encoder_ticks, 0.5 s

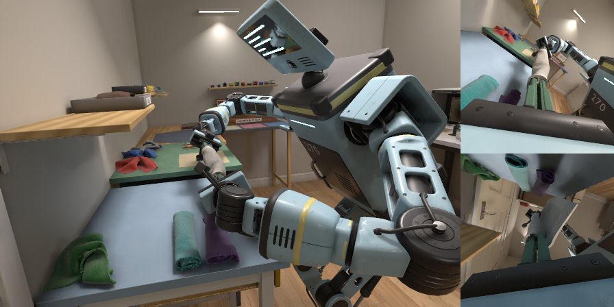R joints 133 58 -115 112 5 35 44, 479 -98 935, 1 98 -18, -86 -8 -50, 5. L joints 77 57 -50 108 148 -50 124, 482 132 916, 0 -100 -7, -92 -3 40, 4. Torso joints 310. Base. Camera 571 801 1162, -18 -95 -25, -98 20 -5
3558,2710,744,3328,2100,2451,2553,5,2924,2699,1477,3273,3727,1481,3462,4,310,0,0,2048

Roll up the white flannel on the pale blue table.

3595,2649,686,3340,2162,2391,2740,0,2899,2739,1494,3254,3754,1431,3614,0,310,0,0,2048
